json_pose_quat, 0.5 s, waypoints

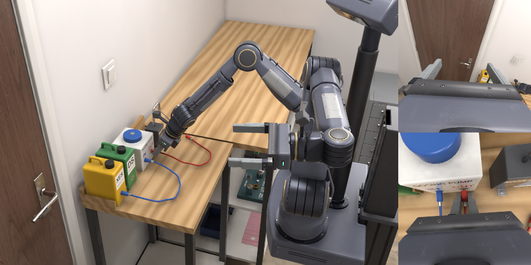R 649 -117 43, 53 0 -85, 0 -100 0, 14. L 230 356 496, 98 17 -7, 17 -98 9, 110. Base. Camera 45 1180 1103, 26 -78 -56, -95 -32 0
{"right": {"position": [0.649, -0.117, 0.043], "rotation": [0.001, -0.961, 0.002, -0.277], "gripper": 0.014}, "left": {"position": [0.230, 0.356, 0.496], "rotation": [0.026, -0.725, -0.095, -0.681], "gripper": 0.110}, "base": [0.000, 0.000, 0.000]}

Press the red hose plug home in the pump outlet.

{"right": {"position": [0.656, -0.117, 0.043], "rotation": [-0.001, -0.962, 0.001, -0.274], "gripper": 0.000}, "left": {"position": [0.230, 0.355, 0.496]}}
